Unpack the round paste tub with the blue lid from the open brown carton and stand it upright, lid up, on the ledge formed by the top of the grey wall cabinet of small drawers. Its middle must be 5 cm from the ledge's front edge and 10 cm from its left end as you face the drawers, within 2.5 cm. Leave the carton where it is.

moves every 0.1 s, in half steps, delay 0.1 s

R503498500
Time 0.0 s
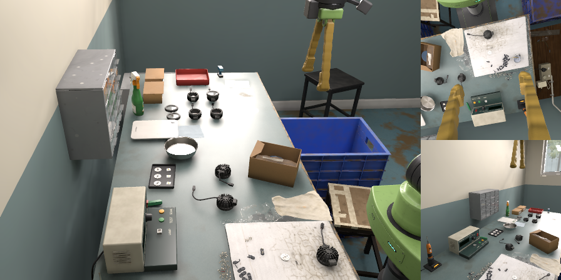C532 R565582462500600500510500400096e701550498

R505504509497504500500
R507514523496510501500
R510526542493516501500
R510534555492522499500
R512544569487526498500
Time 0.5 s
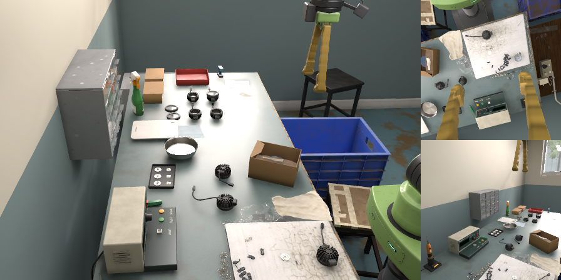C532 R566587467500600496501496400096e704550498

R514552580486532499500
R513556586486534499500
R515558588486534499500
R513558589486534499500
R515558588487534498500
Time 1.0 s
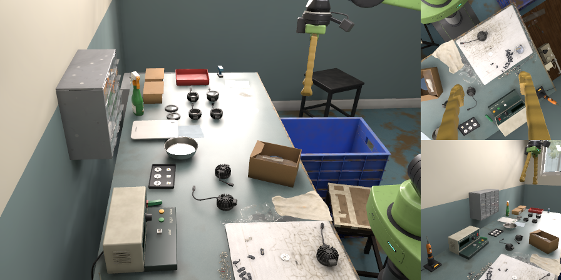C532 R569601489498598481472481406096e714552492

R515558588487534498500
R513558586487534498500
R515560588487536498500
R513562589487536498500
R513562586487534498500
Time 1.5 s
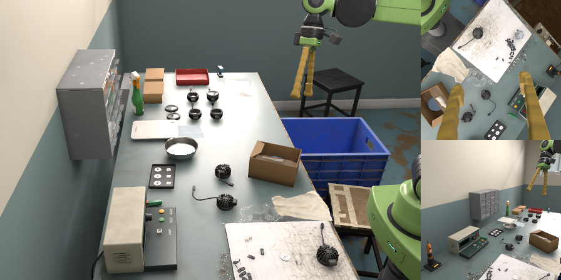C532 R572618512491594468443469424096e714552483

R515562585486534496500
R513564586486534496500
R511562586487534498500
R512564585487534498500
R512566585486534496500
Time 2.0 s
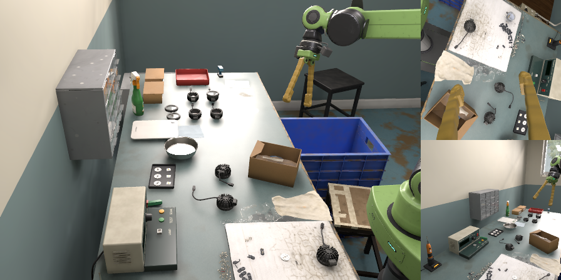C532 R575635534481589459423461450096e705551480

R511568583486536496500
R512568582486536496500
R512568579487534498500
R511570580487534498500
R510572579486534496500
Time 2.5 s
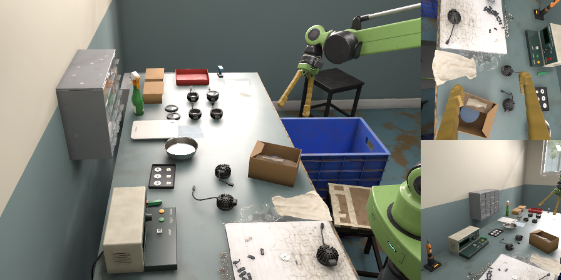C532 R577653555468583454411457484096e690549488

R511574577486534496500
R511574575486534496500
R510576570486534496500
R507580570486534496500
R508584564486536496500
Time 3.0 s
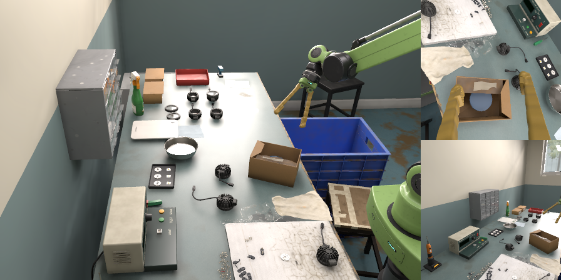C532 R579676577454576454411460522096e674550511

R507582554487534498500
R505580543487530498500
R505570530490524498500
R503558519493520498500
R502544509495516497500
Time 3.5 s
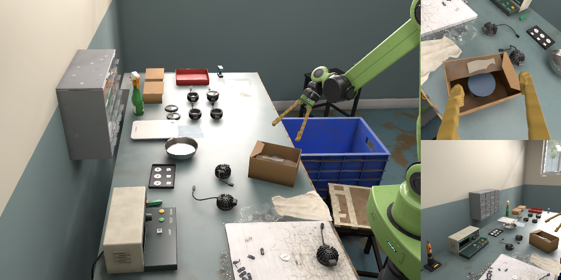C532 R580696587443572459420464548096e666556531

R501532502496510498500
R502520499497506500500
R502510499499504498500
hold
R503500500
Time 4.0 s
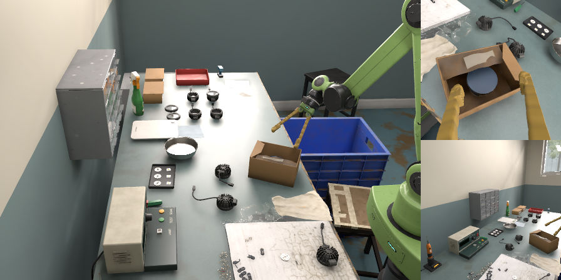C532 R580701587442571461423467554096e664557535

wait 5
R504498502
hold
hold
hold
R495500494
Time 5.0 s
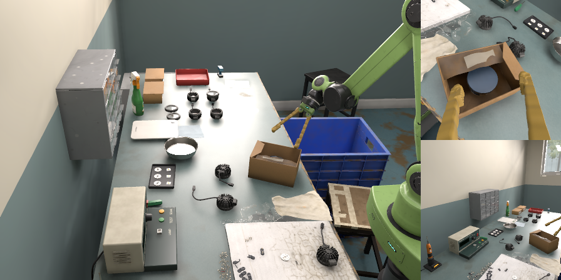C532 R580701587442571461423467554096e664557534

R490504488
R487516482
R490530482
R492546481
R494556481
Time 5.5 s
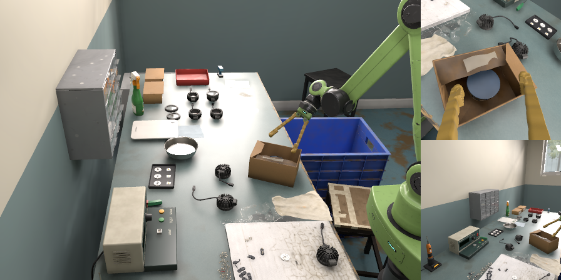C532 R577706583442571461423467554096e662558536

R494556481
R496552483502500499500
R491546487
R487538490
R486532493
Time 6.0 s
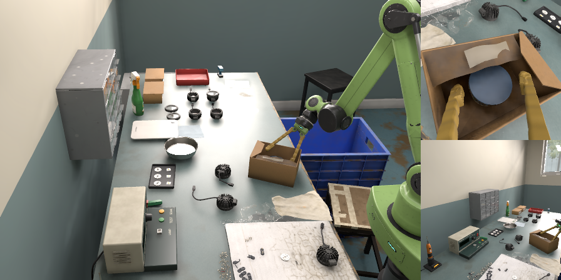C532 R574721579442572462423466554096e653565546

R490526495
R493520495
R495514497
R497508497
R499506498
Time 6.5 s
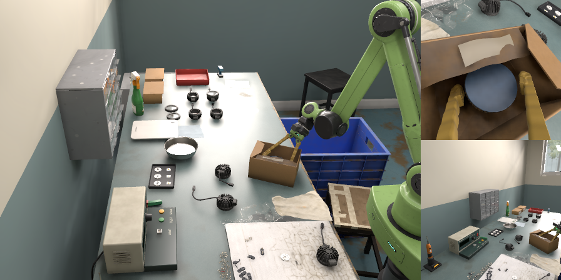C532 R571727577442572462423467554096e648569551

hold
R503500500
R504498502500500500474
hold
hold
hold
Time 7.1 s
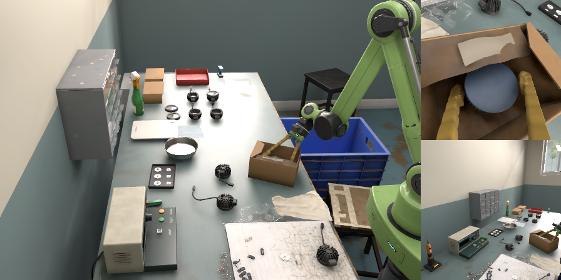C532 R571727577442572462423467554093e648569551

hold
hold
hold
hold
hold
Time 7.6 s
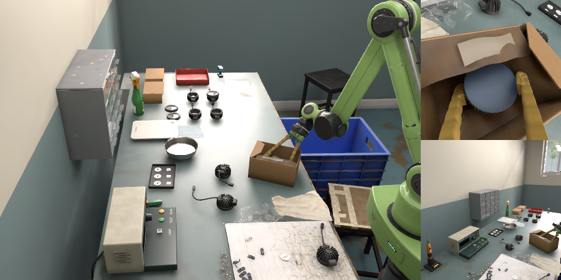C532 R571727577442572461423467554085e648569551

hold
hold
hold
hold
hold
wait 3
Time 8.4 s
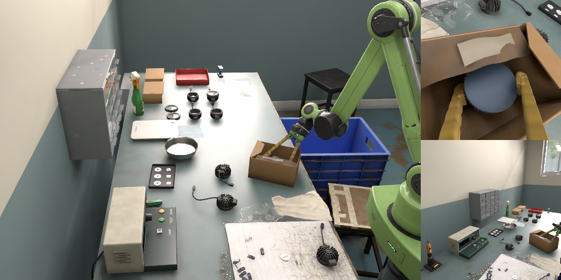C532 R571727577442572461423467554085e648569551

hold
hold
hold
hold
hold
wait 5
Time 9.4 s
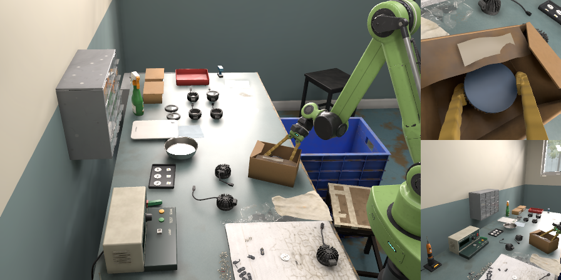C532 R571727577442572461423467554085e648569551

hold
hold
hold
hold
hold
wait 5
